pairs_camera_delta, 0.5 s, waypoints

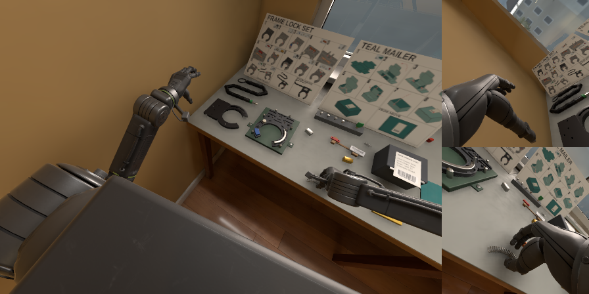R 366 129 591, 1 54 84, 65 -64 41, 26, tips 13 20 104, 20 59 105, 5 59 105, -8 34 55, -18 33 50. L -96 -210 570, 28 -16 95, -28 93 24, 81, tips 13 10 103, 18 -89 104, 3 -90 105, -11 -90 102, -24 -88 86. Base. Camera 1365, 0 -54 -84

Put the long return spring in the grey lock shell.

R: position x=-1 y=+2 z=+2 rotation rx=+0.0 ry=-0.1 rz=+0.0 grip=-7 thumb thumb_x=+0 thumb_y=+4 thumb_z=+0 index index_x=+0 index_y=-4 index_z=+0 middle middle_x=+0 middle_y=-4 middle_z=+0 ring ring_x=+0 ring_y=+0 ring_z=+0 little little_x=+0 little_y=+0 little_z=+0 | L: position x=+0 y=+0 z=+0 rotation rx=+0.0 ry=+0.1 rz=+0.0 thumb thumb_x=+0 thumb_y=+0 thumb_z=+0 | base forward=+0 left=+0 turn_left=+0.0
